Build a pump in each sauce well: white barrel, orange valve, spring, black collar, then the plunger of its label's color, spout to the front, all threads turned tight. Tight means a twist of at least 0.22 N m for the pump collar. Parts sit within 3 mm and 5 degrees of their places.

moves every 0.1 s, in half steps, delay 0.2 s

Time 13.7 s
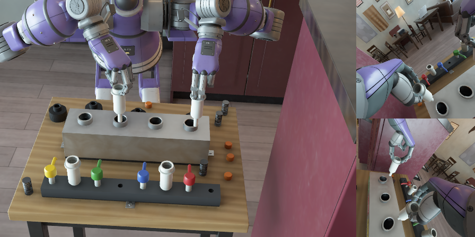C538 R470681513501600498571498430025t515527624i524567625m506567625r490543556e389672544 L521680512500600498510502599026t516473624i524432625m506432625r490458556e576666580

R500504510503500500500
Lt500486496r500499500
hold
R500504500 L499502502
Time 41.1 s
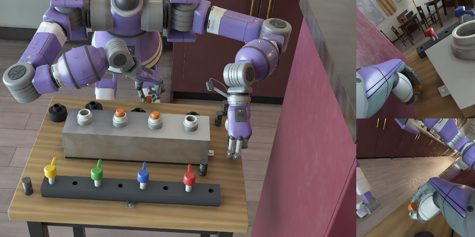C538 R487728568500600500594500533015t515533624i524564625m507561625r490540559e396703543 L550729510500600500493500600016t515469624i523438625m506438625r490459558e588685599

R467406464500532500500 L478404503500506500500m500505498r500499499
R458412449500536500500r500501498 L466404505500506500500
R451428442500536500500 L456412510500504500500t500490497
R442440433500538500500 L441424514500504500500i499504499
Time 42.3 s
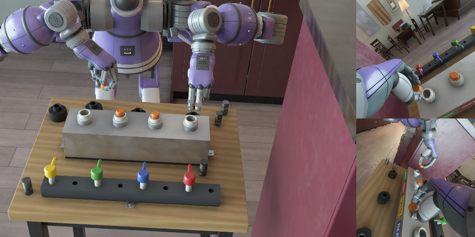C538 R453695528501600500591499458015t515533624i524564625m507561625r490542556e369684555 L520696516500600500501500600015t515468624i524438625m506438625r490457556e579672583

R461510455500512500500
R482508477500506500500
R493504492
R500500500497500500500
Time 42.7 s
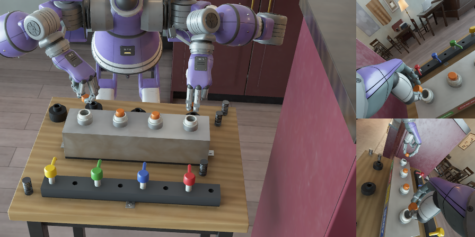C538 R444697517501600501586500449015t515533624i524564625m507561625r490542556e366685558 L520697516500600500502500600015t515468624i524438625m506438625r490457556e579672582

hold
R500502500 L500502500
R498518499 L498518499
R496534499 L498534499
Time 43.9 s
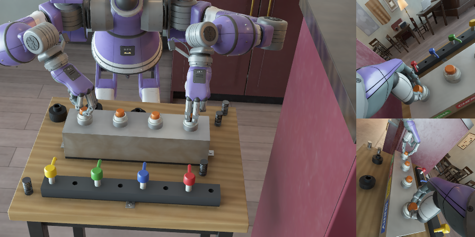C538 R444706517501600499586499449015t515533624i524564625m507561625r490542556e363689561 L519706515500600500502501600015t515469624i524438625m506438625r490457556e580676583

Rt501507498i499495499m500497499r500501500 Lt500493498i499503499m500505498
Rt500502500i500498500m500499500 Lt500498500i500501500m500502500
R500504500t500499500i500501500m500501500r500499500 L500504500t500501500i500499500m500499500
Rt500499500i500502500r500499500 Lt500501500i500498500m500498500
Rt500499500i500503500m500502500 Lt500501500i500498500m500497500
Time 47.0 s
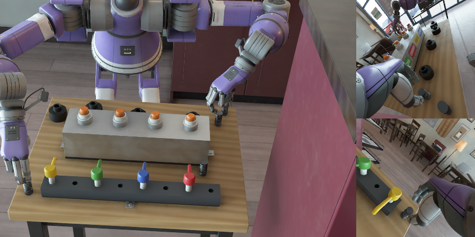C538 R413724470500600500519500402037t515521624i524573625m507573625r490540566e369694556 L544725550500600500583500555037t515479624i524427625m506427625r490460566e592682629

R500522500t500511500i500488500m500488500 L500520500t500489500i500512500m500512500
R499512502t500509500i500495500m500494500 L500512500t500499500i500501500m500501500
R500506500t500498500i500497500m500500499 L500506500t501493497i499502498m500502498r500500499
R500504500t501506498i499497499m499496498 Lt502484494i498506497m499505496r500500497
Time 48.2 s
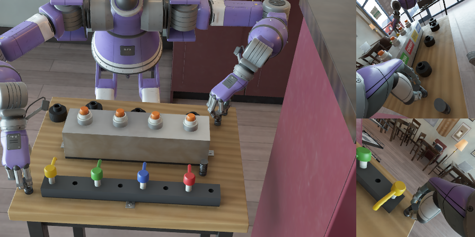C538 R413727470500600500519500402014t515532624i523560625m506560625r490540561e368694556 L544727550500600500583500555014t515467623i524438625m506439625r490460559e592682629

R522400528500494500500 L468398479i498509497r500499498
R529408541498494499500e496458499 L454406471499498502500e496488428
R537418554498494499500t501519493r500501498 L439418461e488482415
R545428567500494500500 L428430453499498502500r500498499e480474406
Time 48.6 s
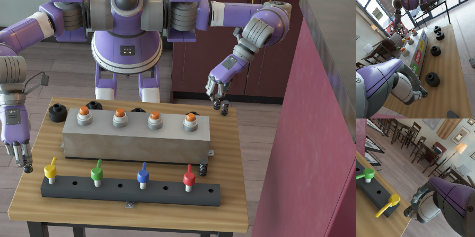C538 R417705476500600499523499403014t515532624i523560625m506560625r490541557e369686555 L538705545500600499583501556014t515467623i524438625m506439625r490458556e592681618

R551446577500494500500 L418450445e473474401
R556460583500494500500 L414462442499498502500e466474404
R561472589500492500500 L409474438499498502500e456474401
R563482590500492500500 L407482437499498502500e451478407
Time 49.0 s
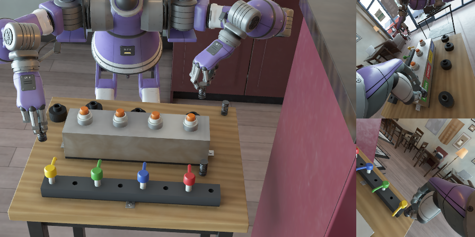C538 R426694489500600498527498404014t515532624i523560625m506560625r490542556e367680556 L524694536499600499582501557014t515467623i524438625m506439625r490457555e587675597

R563492590501494498500 L408494440499498502500e446484414
R561500586501496498500 L409500441e443484422
R549506568501496498500 L428506453497498500500
R535510548 L450512466
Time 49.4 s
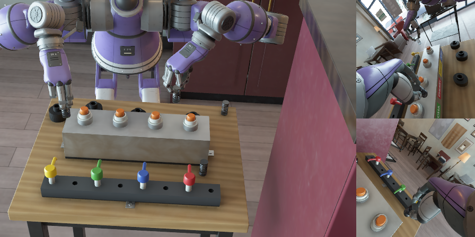C538 R438690509500600497531497405014t515532624i523560625m506560625r490542556e368678556 L504690523498600500581502558014t515467623i524438625m506439625r490456555e575671578

R520510527 L474512481
Rt500519494r500501500
hold
hold
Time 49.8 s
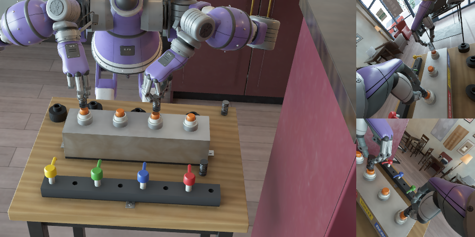C538 R444692517501600497532497405014t515532624i523560625m506560625r490542556e369678555 L495692516498600499581502559014t515467623i524438625m506439625r490456555e571670572

R500500500
R500502500 L500502500
R500510500 L500510497
R501520498 L498520496501500498500
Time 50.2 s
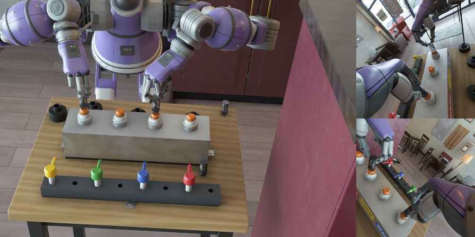C538 R445692517501600498533498405014t514532624i523560625m506560625r490543556e369678555 L495692516498600498581502559014t515467623i524438625m506439625r490456555e571671573

R501526498 L500526497
R500528500 L500528500
R500534500 L500534500
R500540500 L500540500
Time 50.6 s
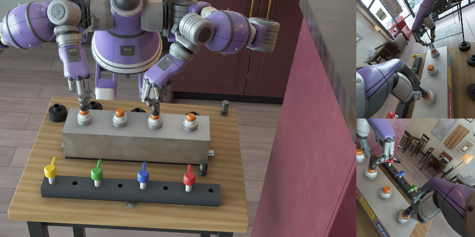C538 R445696517501600497532497405014t514532624i523560625m506560625r490543556e369681555 L495696516499600499581502559014t515467623i524438625m506439625r490456555e571673572

R500544500 L500544500
R500542500 L500540500
R500528500 L501526498
L500512500
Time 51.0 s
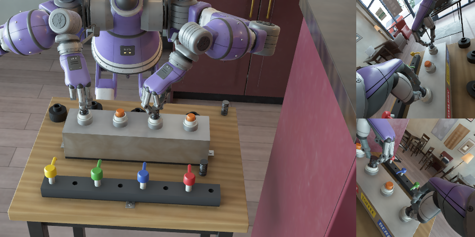C538 R445703517501600497533497405014t514532624i523560625m505560625r490543556e367685556 L495703516499600499581502559014t515467623i524438625m506439625r490456555e572676573

hold
hold
Rt501515496i499493498m500492497 Lt500488496i498507498m500507497
R500502500t500505499i500498499m500497499 L501500498t500496499i499502499m500502499
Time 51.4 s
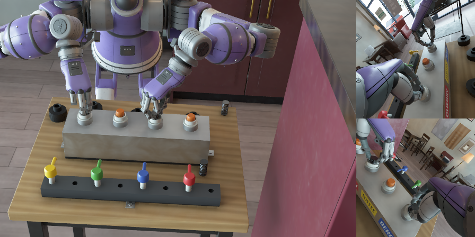C538 R445705517501600497533497405014t514532624i523560625m505560625r490543556e367685556 L495706516499600499581502559014t515467623i524438625m506439625r490456555e572677573

Rt500499500i500501500m500501500 Lt500501500i500499500m500499500
R500500500t500499500i500502500 L500498500t500501500
R500488500t500499500i500502500m500502500 L500486500t500501500i500498500m500498500e500484503
R501478498t500498500i500502500m500502500 L498476499t500502500i500498500m500498500e495484496
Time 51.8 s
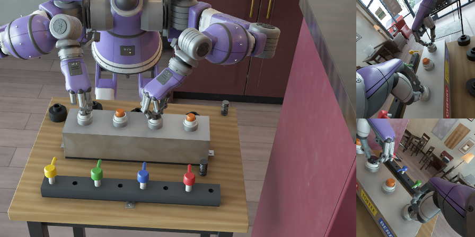C538 R445705517501600498533497405017t514530624i524561625m505562626r490543556e367685556 L495706516499600499581502559017t515469624i524437625m506437625r490456555e572677573

R504478488t500495500i500506500m500507500r500499502 L490478493t500506500i500494500m500493500r500501502e487488488
R505486476502500501500t501491500i500510500m500510500r500499505 L481488486503500500500t500509500i500492500m500491500r500501505e480490480
R508492466503500502500t501493500r500499505 L471490479501500498500r500501505
R509504467t501496500m501505500r500499505 L471504479r500501505
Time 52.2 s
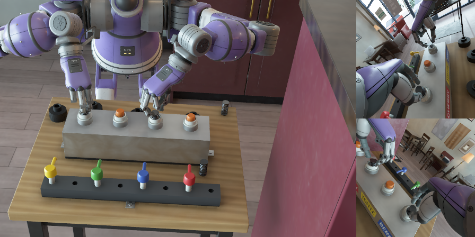C538 R445702516501600498533498405025t513526624i524566625m506566626r490542557e369683555 L494702515499600499581501559025t515473624i524433625m506433625r490457557e570674571

R505516479r500499505 L482516487t500502501r500501505
R502526494500500500500r500499505 L494526495500500500500r500501504
R500532500 L500530500r500501503
R500534500 L500534500t501500500r500501502
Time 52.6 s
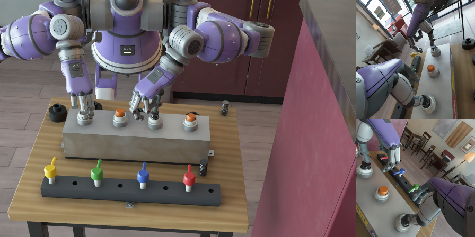C538 R447703510500600500533500405037t515521624i524573625m506573626r490541564e371684553 L489703511500600500581500559037t514479624i524427625m506427625r490459563e567674567

R500528500t501500500 L500528500
R500522500 L500520500
L502512501t501500500
hold
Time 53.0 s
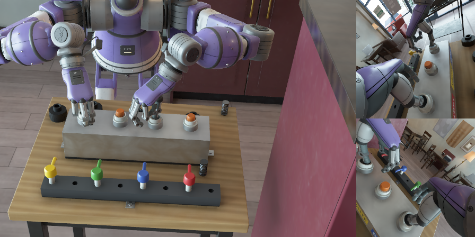C538 R447708510500600500533500405038t515520624i524573625m506573626r490541566e371687554 L489708511500600500581500559037t515480624i524427625m506427625r490460566e567677568

hold
hold
R502480501500498500500 L501482498
R511456505 L503458500500498500500
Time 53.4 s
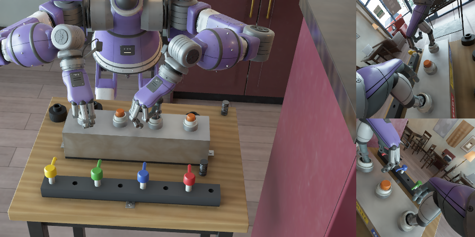C538 R447709510500600500533500405038t515520624i524573625m506573626r490541566e371687554 L489709511500600500581500559037t515479624i524427625m506427625r490460566e567677568

R546452519498492499500e533470475 L510430503500494500500
R582466533500486500500e554472463 L522414507500490500500e501456513
R603482535500482500500 L542414511500488500500t499500500e513458522
R608492532500482500500 L559422514500486500500e522466531
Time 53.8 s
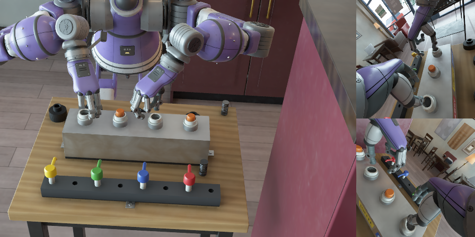C538 R456701514500600500538500408038t515520624i524573625m506573626r490541566e378682549 L491696512500600500579500562037t516479624i524427625m506427625r490460566e567671568

R609500530500480500500 L574438517500484500500e532478541
R612500527500478500500 L587448519500484500500e539488548
R610500529500476500500 L592462523500484500500e541496552
R609504530500476500500 L595472522500482500500e540500554
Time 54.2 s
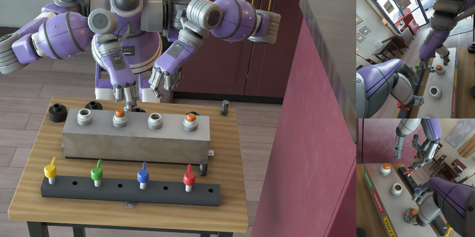C538 R479700521500600500551500414038t515521624i524573625m506573626r490541566e396679541 L506682516500600500571500570037t515479624i524427625m506427625r490460566e573666577

R610504533500476497500 L597482524500482500500
R607506536500474497500 L600486523501482498500
R604506544498472499500 L600490523501482498500
R601508551500472500500 L600494523500484500500
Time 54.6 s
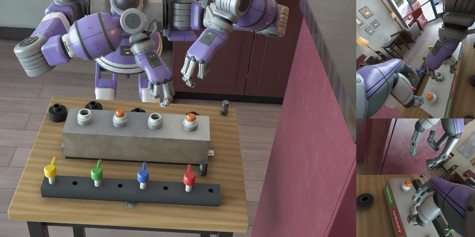C538 R502701528500600500566500425038t515521624i524573625m506573626r490541566e415678538 L526677521500600500562500579037t515479624i524427625m506427625r490460566e581667589

R595512560500472500500 L598500522500486500500
R590514563501472498500e570498509 L593502521501488498500
R587518571500472497500e564472514 L574508517501490498500e515506541
R583522576498472499500e556450518 L552510513
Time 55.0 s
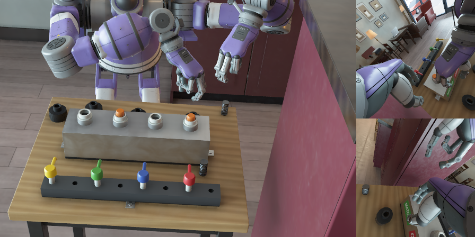C538 R522703540499600500580501440038t515521624i524573625m506573626r490541566e433678539 L547677526500600500553500585037t515479624i524427625m506427625r490460566e587671600

R577528574500474500500e557446524 L525506506500498500500e505504514
R579536572501476498500e562448530
R573550563501478498500e559464531
R567562554501480498500e557492527
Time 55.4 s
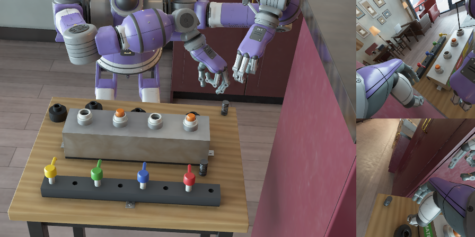C538 R540709556499600500590500457038t515521624i524573625m506573626r490541566e446668544 L554678528500600500550500586037t515479624i524427625m506427625r490460566e589672604

R544564535501486498500e542526513
R524558518501492498500e523544502 Le500502497
R508534506e505534496
R502510501498498499500 L500500500
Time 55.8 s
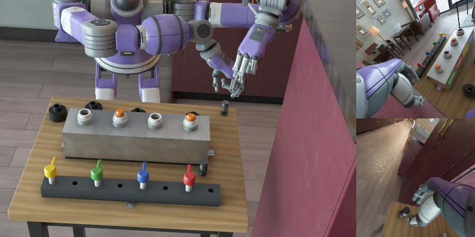C538 R550722564499600500594501467038t515521624i524573625m506573626r490541566e455670548 L554678528500600500550500586037t515479624i524427625m506427625r490460566e588672604

hold
R500500500500500500500
R500502500
R501512496
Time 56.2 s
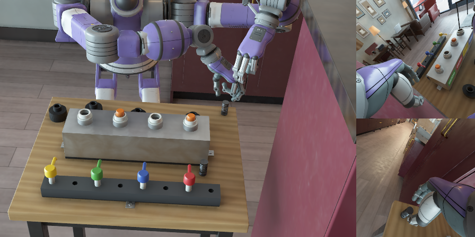C538 R550723565500600500595500468038t515521624i524573625m506573626r490541566e455672548 L554678528500600500550500586037t515479624i524427625m506427625r490460566e589672604

R502524494t500502500i500498500m500497500
R502530497t500508500i500492500m500491500
R500530500t500512500i500489500m500487500
R500522500t499511500i500488500m500487500
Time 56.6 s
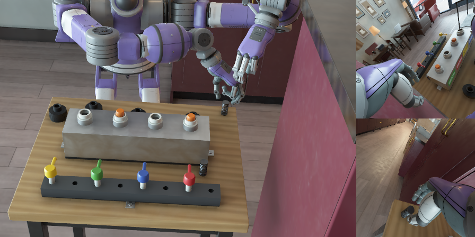C538 R550727564500600500595500467032t516523624i524570625m506570626r490541566e455675548 L554678528500600500550500586037t515479624i524427625m506427625r490460566e589672604

R500514500t500510500i500495500m500494499e501518498
Rt500499500i500499500m500499499
Rt501507497i499497498m500496497r500500499
Rt502515494i498492497m499492497r500500497
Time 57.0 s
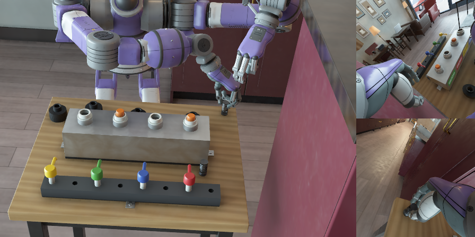C538 R550730564500600500595500467016t515530625i524562626m507561626r490541566e456678547 L554678528500600500550500586037t515479624i524427625m506427625r490460566e588672604

Rt502521492i498490496m499490496
Rr500500497
R500496500i499489497r500500497
R498474499
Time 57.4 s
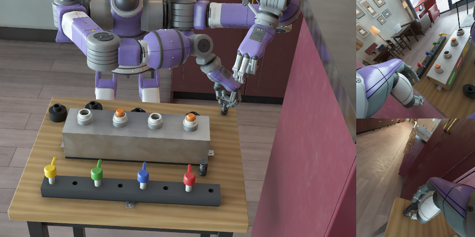C538 R550730564500600500595500467013t515532624i524562625m506559625r490541563e456678547 L554678528500600500550500586037t515479624i524427625m506427625r490460566e588672604

R498448496r500500497
R492422487e487458501 Le500500500
R484408474t502518494i497488496r500501497e474430501
R473406458e462416502
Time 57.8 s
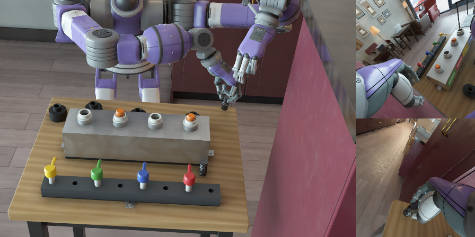C538 R550721563500600500595500467013t515533623i525562626m506559625r490541560e454673547 L554678528500600500550500586037t515479624i524427625m506427625r490460566e588672604

R465414447e452422502
R452426437501500498500r500501498e440448494
R440438429e432474485
R429454431e429502478
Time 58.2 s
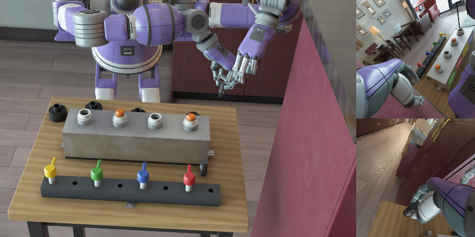C538 R542702552501600500595499467013t515532624i524562626m506559625r490542557e444657547 L554678528500600500550500586037t515479624i524427625m506427625r490460566e589672604

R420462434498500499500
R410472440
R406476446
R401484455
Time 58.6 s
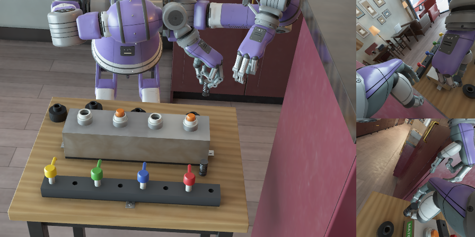C538 R526694538502600499595498467013t515532624i524562626m506559625r490542556e428658542 L554678527500600500550500586037t515479624i524427625m506427625r490460566e588672604

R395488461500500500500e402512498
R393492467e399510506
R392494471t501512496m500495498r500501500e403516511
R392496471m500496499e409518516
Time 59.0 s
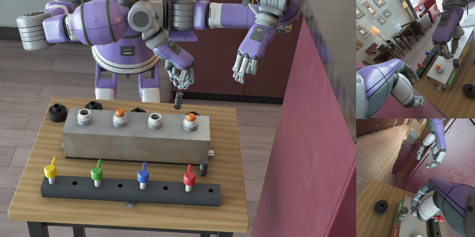C538 R504691529503600499595497468000t516545620i522554623m506552622r490542556e408661542 L554678527500600500550500586037t515479624i524427625m506427625r490460566e588672604

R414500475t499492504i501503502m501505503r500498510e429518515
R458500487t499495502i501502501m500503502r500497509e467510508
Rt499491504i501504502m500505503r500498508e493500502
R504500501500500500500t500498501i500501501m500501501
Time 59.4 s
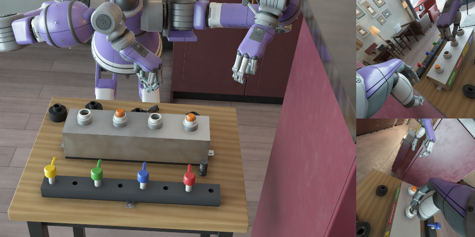C538 R487691524502600499595497467000t516541622i523556624m506554624r490541563e393664544 L554678527500600500550500586037t515479624i524427625m506427625r490460566e588672604

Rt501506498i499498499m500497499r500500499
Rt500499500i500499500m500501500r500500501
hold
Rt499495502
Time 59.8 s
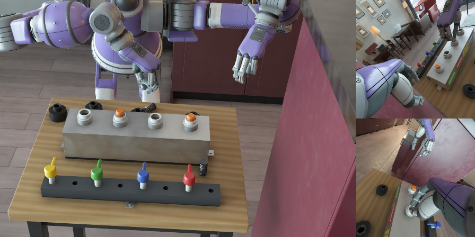C538 R487690524503600499595497468000t516542622i523556624m506554624r490540565e393664544 L554678528500600500550500586037t515479624i524427625m506427625r490460566e588672604

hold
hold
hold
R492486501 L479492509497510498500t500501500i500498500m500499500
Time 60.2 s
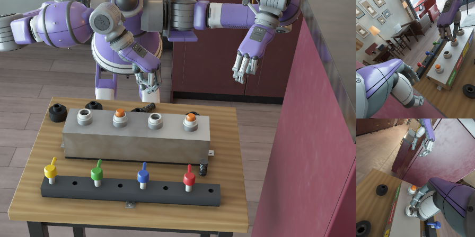C538 R488691524502600499595497467005t515537624i524557625m506557625r490540566e393664544 L554678528500600500550500586037t515479624i524427625m506427625r490460566e588672604

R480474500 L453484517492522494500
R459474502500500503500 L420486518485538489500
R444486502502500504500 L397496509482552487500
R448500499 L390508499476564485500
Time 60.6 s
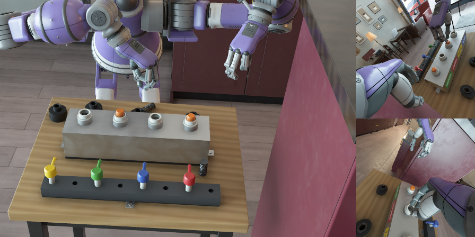C538 R483687525502600499595498467005t515537624i524557625m506557625r490540566e390663546 L545676530504600494563502578039t515480624i524426625m506426625r490460566e588672602

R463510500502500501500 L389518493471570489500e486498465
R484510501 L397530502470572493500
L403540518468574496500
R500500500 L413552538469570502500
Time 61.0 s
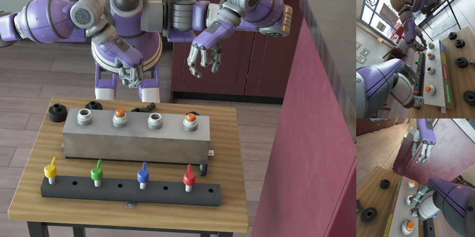C538 R475688525501600500595499468005t515537624i524557625m506557625r490540566e384665548 L519680529504595469595506531039t515480624i524425625m506426625r490460566e585672595

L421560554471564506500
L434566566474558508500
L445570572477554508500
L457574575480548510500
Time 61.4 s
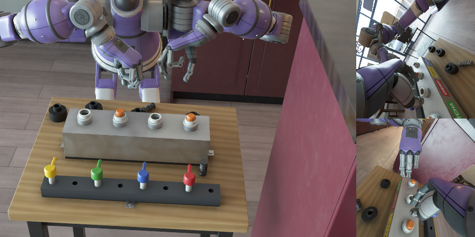C538 R475687525501600500595500468005t515537624i524557625m506557625r490540566e384665548 L504691538486588454599511490039t515480624i524425625m506426625r490460566e587679597

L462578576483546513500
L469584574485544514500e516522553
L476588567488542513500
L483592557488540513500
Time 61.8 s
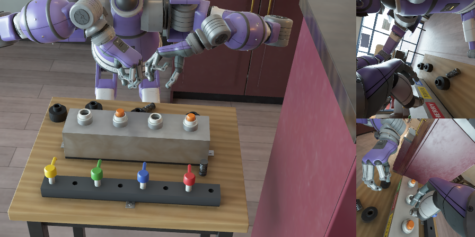C538 R475687525501600500595500468005t515537624i524557625m506557625r490540566e384665548 L495707554463579451588514456039t515480624i524425625m506426625r490460566e590686607

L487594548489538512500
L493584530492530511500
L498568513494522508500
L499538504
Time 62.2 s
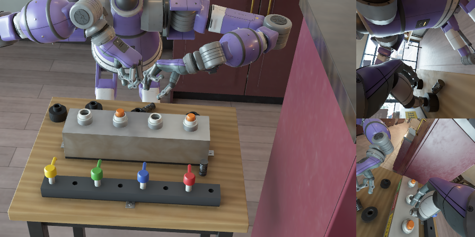C538 R475687525500600500595500468005t515537624i524557625m506557625r490540566e384665548 L491725564444571457573518434039t515480624i524425625m506426625r490460566e591691612

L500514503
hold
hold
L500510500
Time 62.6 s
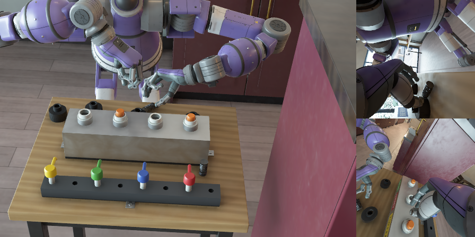C538 R475687525500600500595500468005t515537624i524557625m506557625r490540566e384665548 L491730565441570459569518430039t515480624i524425625m506426625r490460566e591693611

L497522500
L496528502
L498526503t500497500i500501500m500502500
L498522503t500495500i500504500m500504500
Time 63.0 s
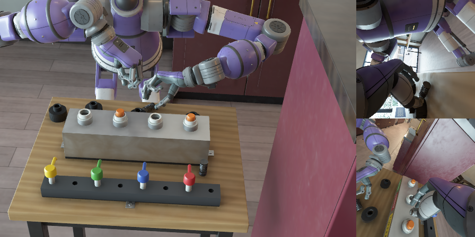C538 R475687525500600500595500468005t515537624i524557625m506557625r490540566e384665548 L490734565441570459569518430039t515480624i524425625m506426625r490460566e590695611

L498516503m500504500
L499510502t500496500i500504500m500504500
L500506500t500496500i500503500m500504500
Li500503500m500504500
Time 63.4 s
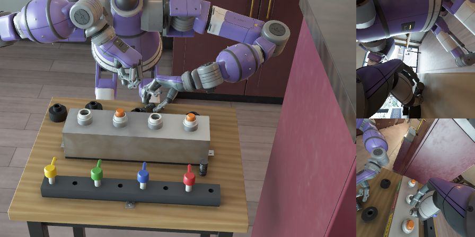C538 R475687525500600500595500468005t515537624i524557625m506557625r490540566e384665548 L490738565441570459569518430030t515475624i524429625m506430625r490460566e590696611

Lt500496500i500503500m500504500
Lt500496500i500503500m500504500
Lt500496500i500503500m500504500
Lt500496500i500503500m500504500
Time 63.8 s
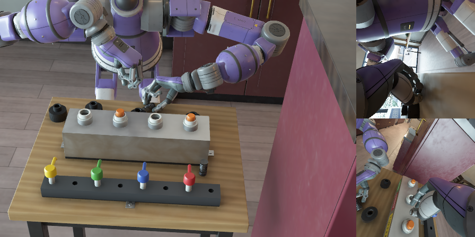C538 R475687525500600500595500468005t515537624i524557625m506557625r490540566e384665548 L490738565441570459569518430022t515471624i524433625m506435625r490460566e590696611

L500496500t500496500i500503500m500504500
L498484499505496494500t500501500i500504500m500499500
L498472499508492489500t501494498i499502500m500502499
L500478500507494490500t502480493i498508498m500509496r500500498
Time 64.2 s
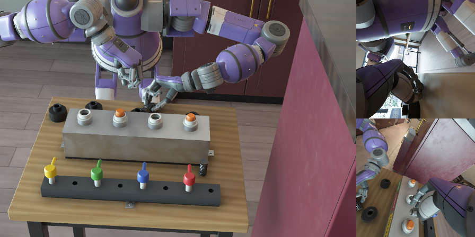C538 R475687525500600500595500468005t515537624i524557625m506557625r490540566e384665548 L490737565443571459570517431017t515469625i524436625m506438625r490460566e590696611

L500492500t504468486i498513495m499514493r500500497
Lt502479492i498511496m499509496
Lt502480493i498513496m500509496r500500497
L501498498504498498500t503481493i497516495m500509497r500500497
